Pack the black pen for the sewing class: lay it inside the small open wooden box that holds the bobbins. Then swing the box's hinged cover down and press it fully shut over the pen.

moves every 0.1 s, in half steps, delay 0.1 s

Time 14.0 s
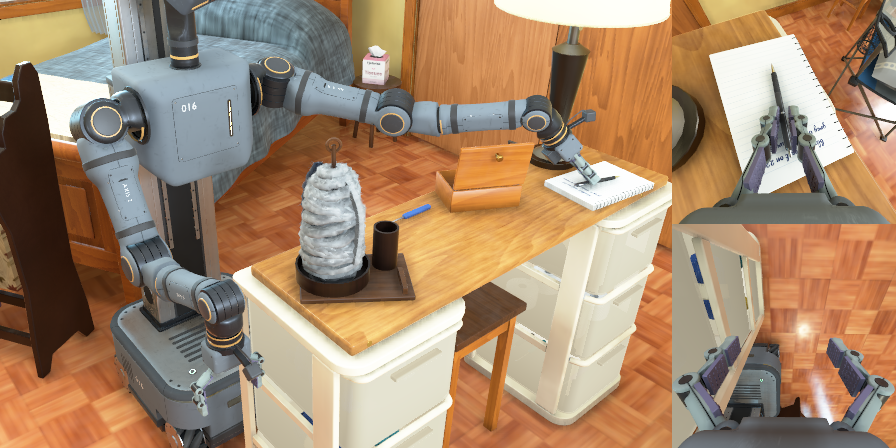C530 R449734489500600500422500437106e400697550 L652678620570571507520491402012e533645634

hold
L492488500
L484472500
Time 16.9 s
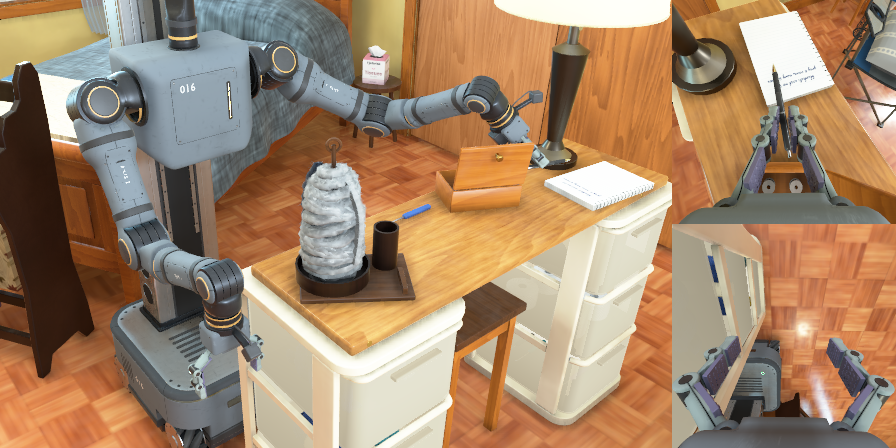C530 R450722489500600500422500437106e400685550 L618665615569571511522493403012e524657661

R498448501e501450498 Le488468503
R498448501e501450498 Le488468501
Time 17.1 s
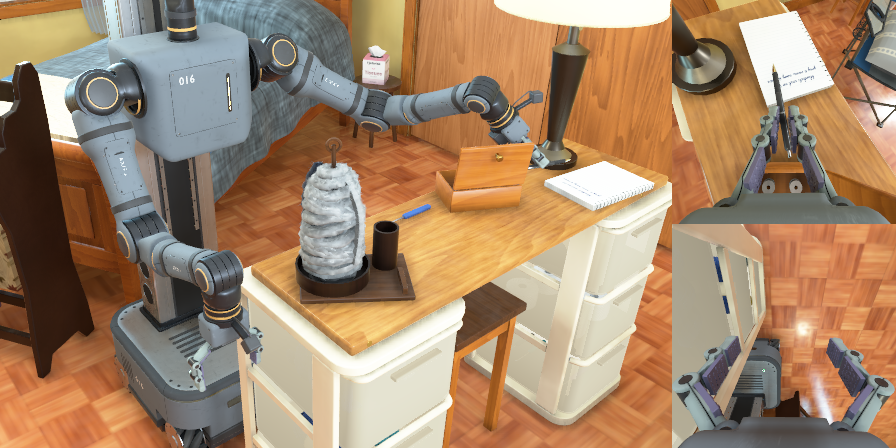C530 R450718489500600500422500437106e400681550 L618665615569571511522493403012e523653661

R498446501e501450498 Le488468501
R498446501e501450498 Le487468499
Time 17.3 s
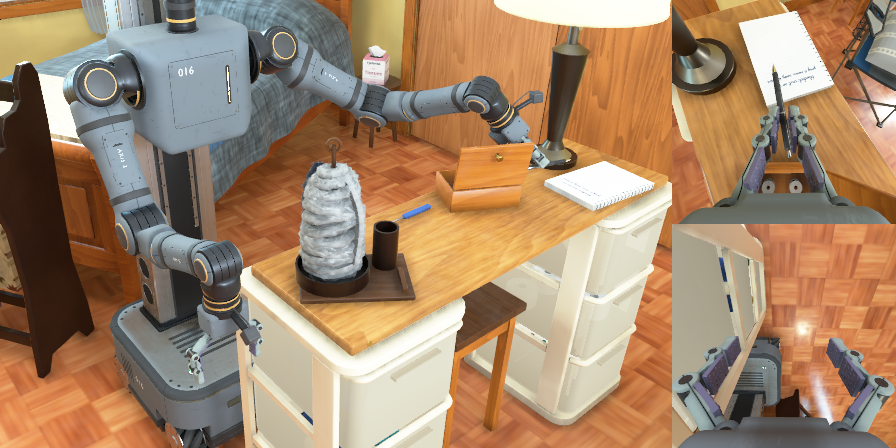C530 R450713489500600500422500437106e400676550 L618665615569572511522493403012e522650662

R498446499e501450498 Le489468497
R498448499e501450498 Le487470497
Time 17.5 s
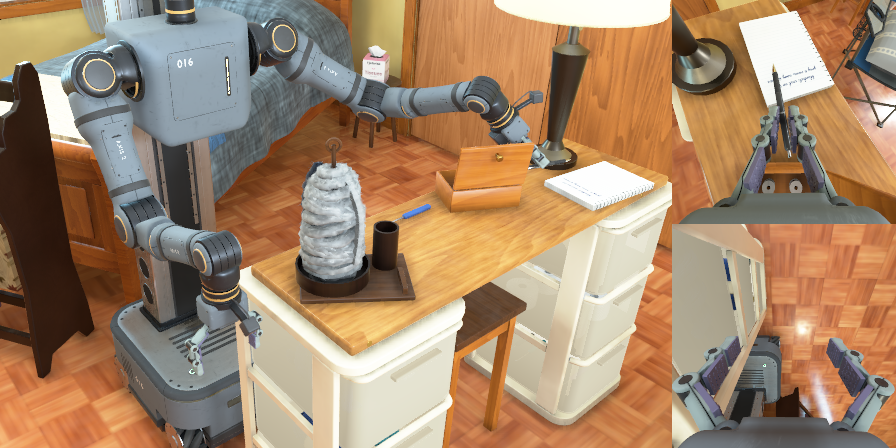C530 R450707489500600500422500437106e400669550 L618665615569572511522493403012e521646662

R498450501e501450498 L496496501e489470497
R498454501e502450499 Le488470495
